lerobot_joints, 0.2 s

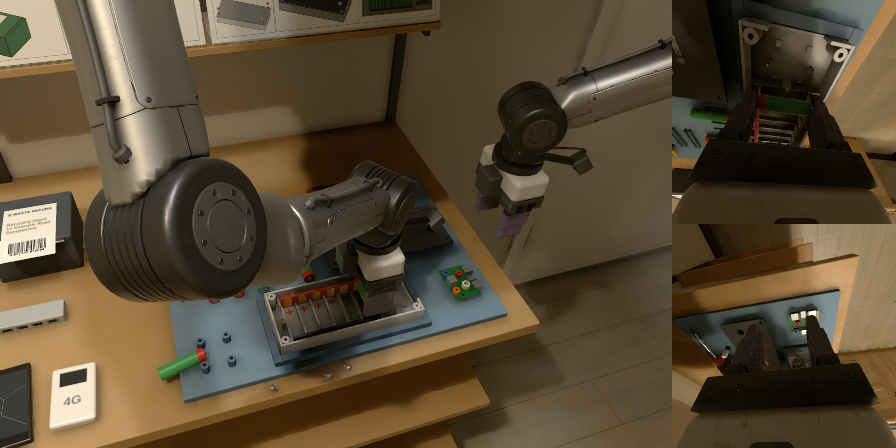R joints -31 51 -59 123 -7 -65 -16, -3 -237 123, 0 0 -100, -100 -1 0, 51. L joints -42 1 -47 95 -32 -66 144, -35 -18 65, 1 0 -100, -100 -1 -1, 64. Torso joints 608. Base. Camera -503 213 688, 67 -25 -69, -31 -95 4
{"right_j1.pos": -31.3, "right_j2.pos": 51.3, "right_j3.pos": -59.2, "right_j4.pos": 122.8, "right_j5.pos": -6.8, "right_j6.pos": -65.4, "right_j7.pos": -16.4, "right_grip.pos": 54, "left_j1.pos": -42.1, "left_j2.pos": 1.3, "left_j3.pos": -46.9, "left_j4.pos": 94.9, "left_j5.pos": -31.9, "left_j6.pos": -66.0, "left_j7.pos": 143.5, "left_grip.pos": 68, "t1.pos": 608.3, "forward.pos": 0.0, "left.pos": 0.0, "turn_left.pos": 0.0}

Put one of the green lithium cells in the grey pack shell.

{"right_j1.pos": -31.3, "right_j2.pos": 51.3, "right_j3.pos": -59.2, "right_j4.pos": 122.8, "right_j5.pos": -6.7, "right_j6.pos": -65.4, "right_j7.pos": -16.4, "right_grip.pos": 54, "left_j1.pos": -41.5, "left_j2.pos": 1.0, "left_j3.pos": -46.6, "left_j4.pos": 93.1, "left_j5.pos": -31.7, "left_j6.pos": -64.8, "left_j7.pos": 143.8, "left_grip.pos": 57, "t1.pos": 608.3, "forward.pos": 0.0, "left.pos": -0.1, "turn_left.pos": 0.0}
